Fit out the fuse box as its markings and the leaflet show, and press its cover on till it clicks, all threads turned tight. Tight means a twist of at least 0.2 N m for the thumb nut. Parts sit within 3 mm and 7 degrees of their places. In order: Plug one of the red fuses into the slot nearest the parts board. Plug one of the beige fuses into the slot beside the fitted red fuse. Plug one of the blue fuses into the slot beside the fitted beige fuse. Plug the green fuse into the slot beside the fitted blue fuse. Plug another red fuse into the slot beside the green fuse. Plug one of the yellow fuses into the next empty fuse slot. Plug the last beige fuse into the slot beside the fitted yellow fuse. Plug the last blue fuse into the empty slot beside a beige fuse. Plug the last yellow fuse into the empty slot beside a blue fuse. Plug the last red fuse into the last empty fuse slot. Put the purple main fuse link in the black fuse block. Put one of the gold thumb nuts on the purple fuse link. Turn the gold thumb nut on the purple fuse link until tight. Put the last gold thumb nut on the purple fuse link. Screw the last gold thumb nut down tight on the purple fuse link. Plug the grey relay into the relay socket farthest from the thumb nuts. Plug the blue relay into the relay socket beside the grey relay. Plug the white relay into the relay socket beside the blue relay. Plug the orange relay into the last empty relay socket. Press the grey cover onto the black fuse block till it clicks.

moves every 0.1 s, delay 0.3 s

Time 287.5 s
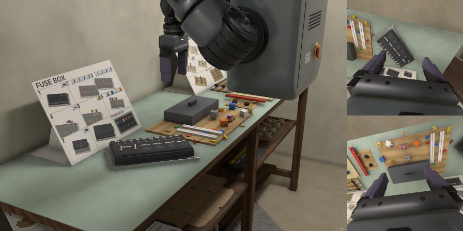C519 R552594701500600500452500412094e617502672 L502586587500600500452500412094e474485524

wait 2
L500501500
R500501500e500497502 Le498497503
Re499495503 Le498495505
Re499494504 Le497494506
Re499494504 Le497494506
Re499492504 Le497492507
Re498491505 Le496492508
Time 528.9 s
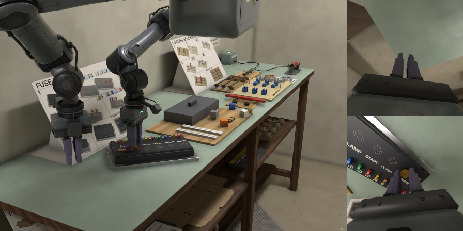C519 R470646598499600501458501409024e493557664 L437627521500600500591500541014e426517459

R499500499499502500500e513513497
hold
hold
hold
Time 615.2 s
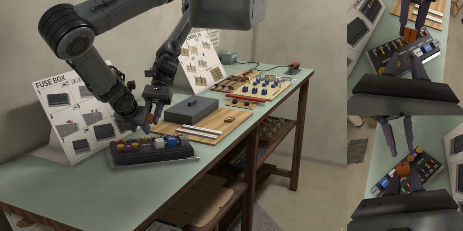C519 R482632612476571434406500534027e524546720 L476633598524571566594501465036e444537494

hold
L503497507
L506494515
L509491522
L509490524
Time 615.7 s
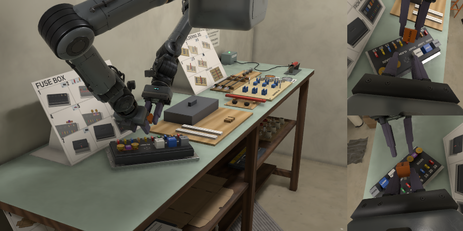C519 R481632612475571434406500534027e524546720 L476633598524571566594501465036e444537494

L508491520
L506493515
L503496508
L501498503500500500464
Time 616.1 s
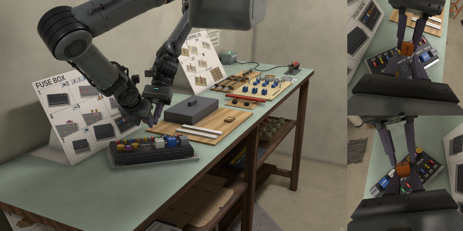C519 R481632612475571434406500535027e524546720 L480629608524571566594501465036e441540501

hold
hold
hold
hold
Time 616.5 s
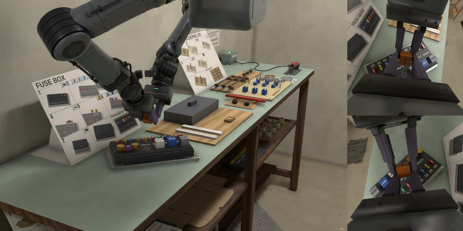C519 R481632612476571434406500534027e524546720 L481628611524571566594500465036e441540503

hold
R500500500500500500510
R500500500500500500509
hold
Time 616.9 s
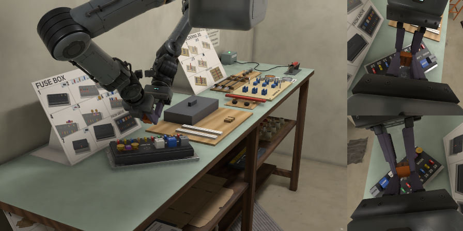C519 R481632612476571434406500535027e524546720 L481628611524571566594500465027e441540503

hold
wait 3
R502497504 L499497498500499500500
R505495510501500499500 L498494495499498499500
R510494523503500498500 L497495492495493495500
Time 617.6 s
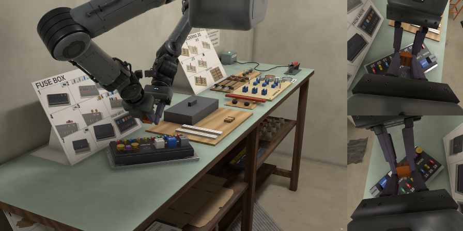C519 R481632612476571434406500535036e524546720 L481628611524571566594500465027e441540503

R514495536506501497500 L497497491490487490500
R519497548509502496500 L499502493484478486500
R522500553511502494490 L500507495479471483500e493500517
R523501556511501494500 L501510496478467483500e492503523
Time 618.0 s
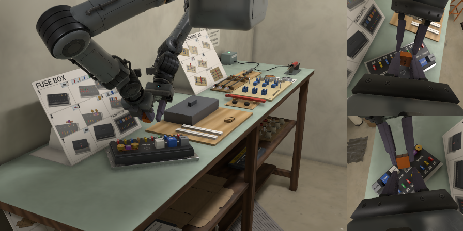C519 R484630617476572435406500535036e527542723 L480626608523572565595496470027e441539501

R522500557511501494500 L499510496478465484500e493506525
R524500557512502494500 L501510496479463486500e495509527
R524500557512502494500 L501509496479461488500e496510531
R524500557512502494500 L501509495480460490500e497510533
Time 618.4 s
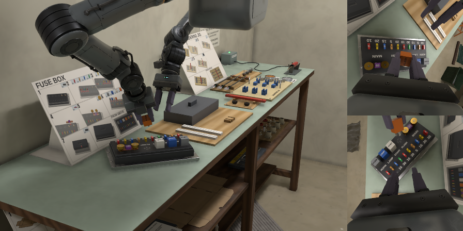C519 R492629640480583448407502537036e540531731 L480628606518584551594470515027e439539506

R523500558512502494500 L500510495481460492500e498511535
R523500558512502494500 L500510495482459494500
R524500558512503494500 L500509496482459496500
R524500557512503495500 L501509496483459498500
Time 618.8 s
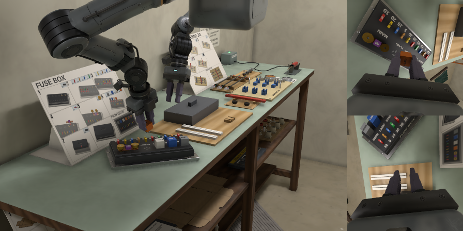C519 R503629665486592464409503541026e555521734 L480632604511594532562468572027e437543518

R523500557512502495500 L501509496485461500500e502501542
R522500556512502495500 L501510496489470502500e498492539
R520501552511502496500 L499511497492480502500e499493529
R517504540509502496500 L500512498496489501500e501499515
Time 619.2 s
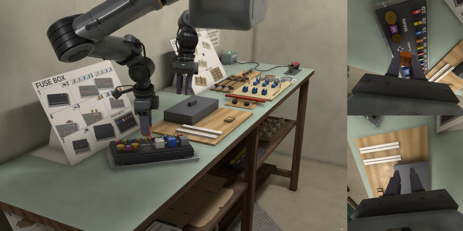C519 R513629691493598481411502545026e569515734 L480637602504599512505488599027e438549534

R512506527506501497500 L500510499499496500500
R505506513503500499500 L499507499
R501504504 L500504499
R500502501 L501501500
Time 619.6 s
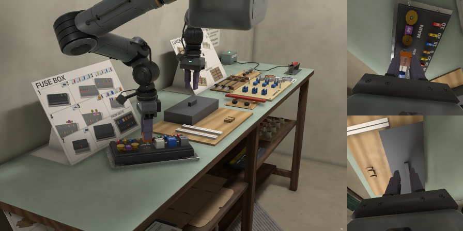C519 R522629713499600497412501548026e577512732 L480641601500600500473500596027e438547546

hold
hold
hold
R499506499501501500500 L499501500
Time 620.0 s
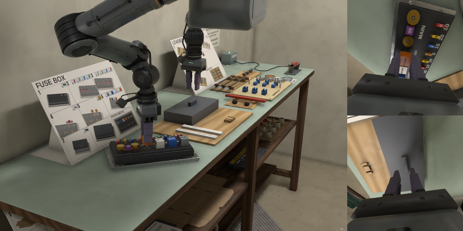C519 R523631716500600499412500548026e577512732 L480643600500600500472500596027e438547546

R499513499 L499502500499500500500
R499522499 L499503499
R499527500 L500503500
R500528499 L500504499
R500524499 L500505499
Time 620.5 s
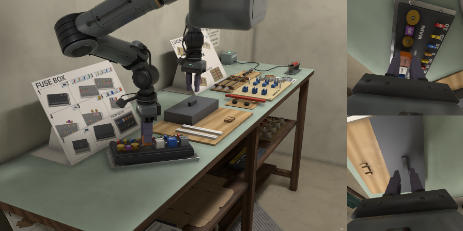C519 R523634716500600500413500548026e575513733 L480644600500600500472500596027e438548546

R500514500e487505501 L501506499
R500506501 L500507499
L500508499
L500509499
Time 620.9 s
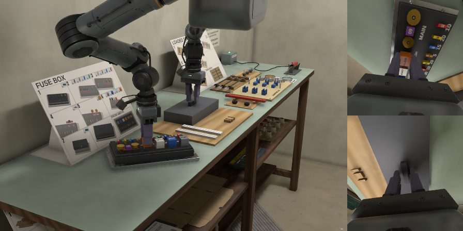C519 R523647716500600500412500548026e566518734 L480646600500600500472501596027e439549546

R500500500 L500510499
L500509499
hold
hold
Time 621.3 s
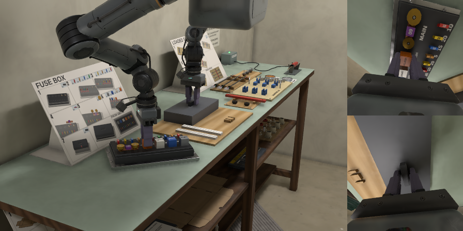C519 R523647716500600500412500548026e565518734 L480647600500600500472501596027e439549546

L500504500
L500501500
L499500500
R500499500
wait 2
R500500500500501500474 L499500500500500500510
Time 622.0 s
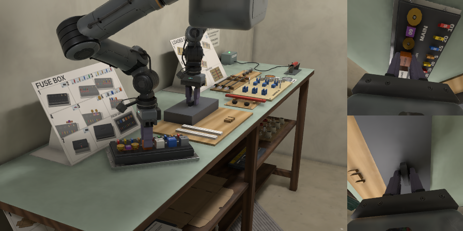C519 R523647716500600500412500548026e565518734 L480647600500600500472501596027e439549546

L499500500500500500509
hold
R499500500
hold
hold
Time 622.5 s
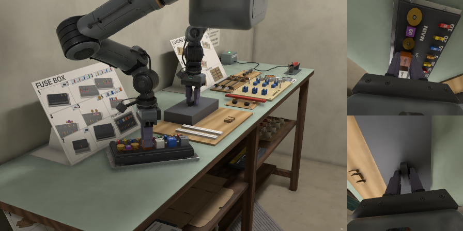C519 R523647716500600500413500549026e566518734 L480647600500600500472500596027e439549545

L501499500
R500496500 L501495500
R499491498 L500491500
R495486490500502500500 L498485497
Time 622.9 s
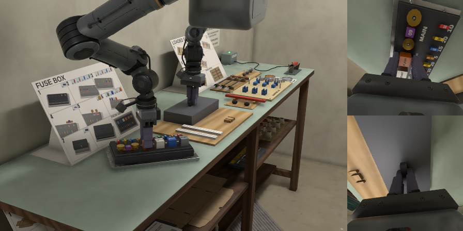C519 R523647716500600500413500549014e565518734 L480647600500600499472501596036e439549545

R491484478500504500500 L496481493
R486486464500507500500 L491483486
R482488453500510500500 L488487480
R479490446500511500500 L485491475
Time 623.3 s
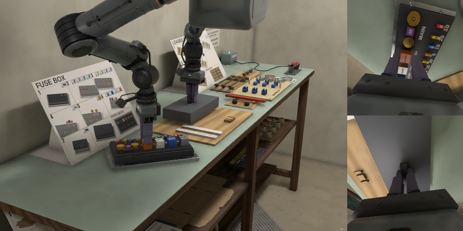C519 R521642711500600501414500552014e567517734 L479641599500600500472500596036e437546544

R479491445499511500500e454514498 L484493474
R479491445499511500500 L484495473
R479490447500512500500 L483495473
R480491446500512500500 L483495473
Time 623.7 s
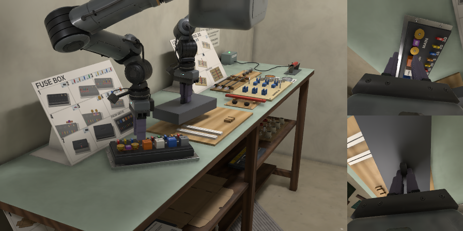C519 R514638692500600501423500563014e557520734 L474637590500600500472500596036e435542536

R479491445500511500500 L484495473e500486467
R479491445500511500500 L485495473e501485466
R479491446500512500500 L483495473e504486466
R479491446500512500500e440512460 L484495473e506486466
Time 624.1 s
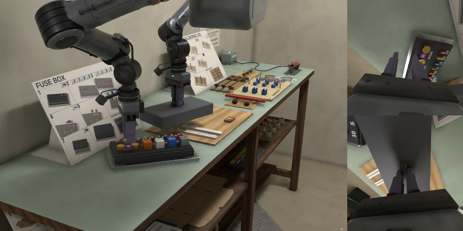C519 R504633665500600500436500577014e527530728 L466634577500600500472500596036e434536517

R479491445500512500500e436500452 L484495473
R479490445500512500500e436487447 L484495473
R479490446500511500500e444483444 L484495473
R480491447499511500500e455483443 L483494473
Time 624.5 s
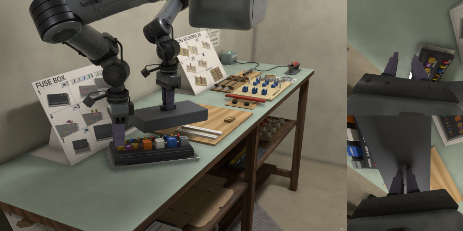C519 R495630641500600501451500587014e500535709 L459632565500600500472500596036e437530502

R481492449499511500500e464483445 L484495473
R484496459500509500500e476490455 L484495473
R489501471500506500500 L484495474
R494506485 L486495476
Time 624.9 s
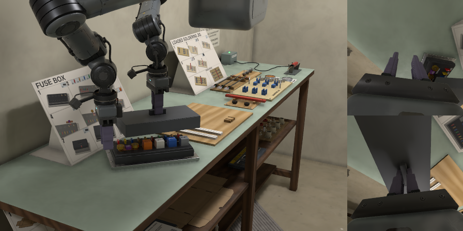C519 R486626618500600500467500594014e479528684 L452630553500600500472501596036e443524489

R498509495500501500500 L487496480
R500507500 L491497486
R500504501 L495499492
L498500497
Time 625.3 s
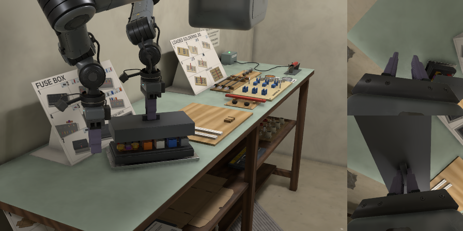C519 R483628609500600501472500596014e476528676 L447628543500600500472501596036e448521481

hold
hold
R500500500
R500501500
R500502500
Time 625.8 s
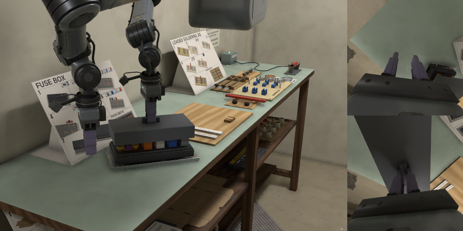C519 R483629609500600500473500596014e476530675 L445627540500600500472500596036e451519477

R500502500
R500506500
R500511500
R500513500
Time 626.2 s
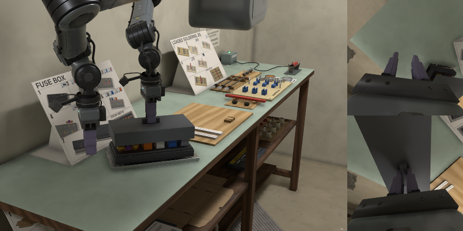C519 R483630609500600501473500596014e476530675 L445627540500600500472501596036e451519477

R500511500
R500509500
R500508500
R500507500
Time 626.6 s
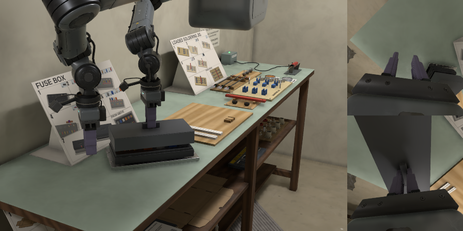C519 R483635610500600501473499596014e477533675 L445627540500600500472501596036e451519477

R500506500
R500506500
R500506500
R500505500
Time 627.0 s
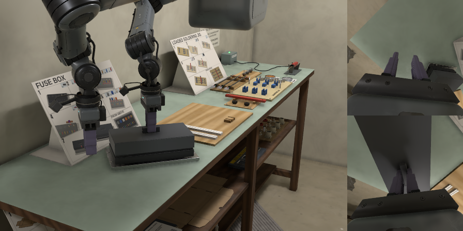C519 R483639610500600501473500596014e478536674 L445627540500600500472501596036e451519477

R500507500
R500509500
R500510500
hold
R500509499500500501500
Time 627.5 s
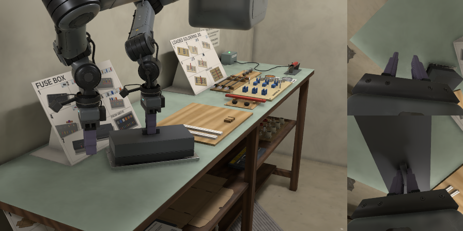C519 R483640610500600501472500596014e478536674 L445627540500600500472500596036e451519477

R500505499
R500500500
hold
R500499499
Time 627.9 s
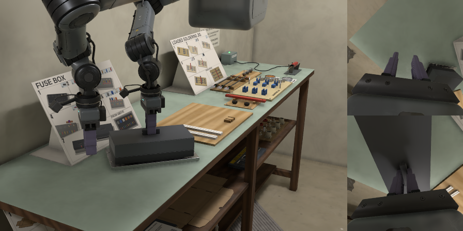C519 R483640610500600501472499596014e478536674 L445627540500600500472500596036e451519477

hold
hold
R500500499500500500514
L500500500
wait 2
R500500500
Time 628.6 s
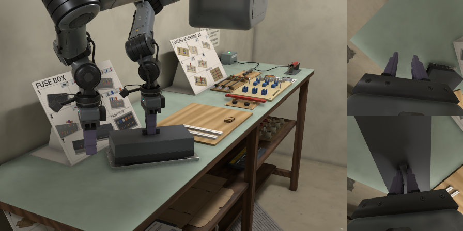C519 R483640610500600501472499596014e478536674 L445627540500600500472500596036e451519477

hold
R500498501
R500493500
R502485502500500500540
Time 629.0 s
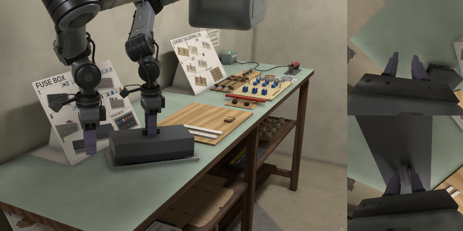C519 R483640609500600501472500596028e478536674 L445627540500600500472501596036e451519477

R506476506500500500540
R514470513500500500540
R523467521500500500540
R531466527500500500540e500467521
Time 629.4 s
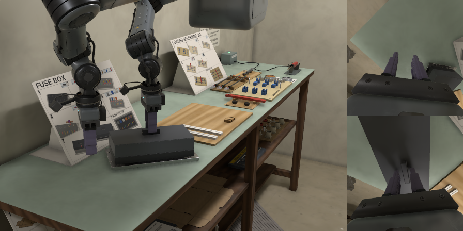C519 R483637610500600500472500596028e478534675 L445627540500600500472501596036e451519477

R535467530500500500529e500461519
R534470530
R530475526
R522482519
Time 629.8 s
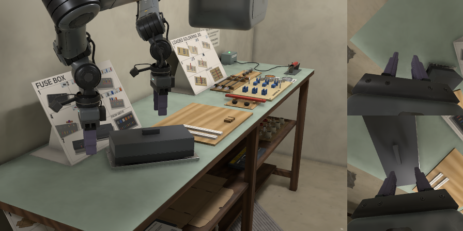C519 R493622618499600500472500596056e478524684 L445627540500600500472500596036e451519477

R512490510
R505496504
hold
hold
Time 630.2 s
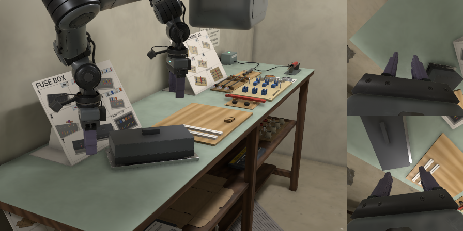C519 R505611629499600500472500596070e480515692 L445627540500600500472500596036e451519477

hold
hold
hold
hold
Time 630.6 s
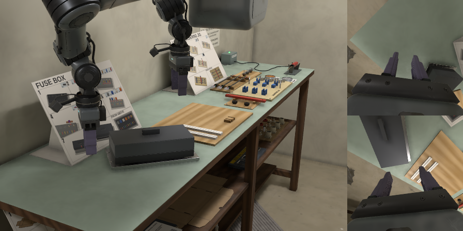C519 R507610630500600500472500596070e481514693 L445627540500600500472501596036e451519477

hold
hold
hold
hold
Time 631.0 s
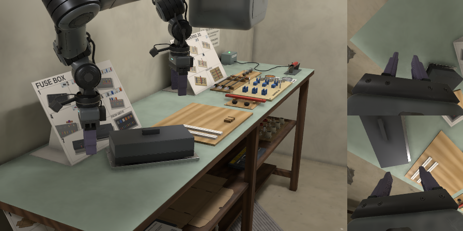C519 R507610630500600500472500596070e481514693 L445627540500600500472501596036e451519477

hold
hold
hold
hold
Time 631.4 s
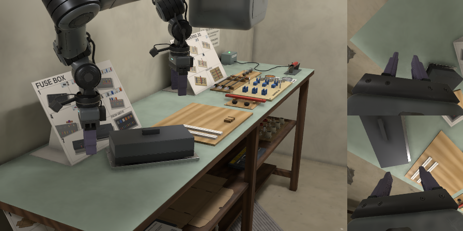C519 R507610630500600500472500596070e481514693 L445627540500600500472501596036e451519477

done
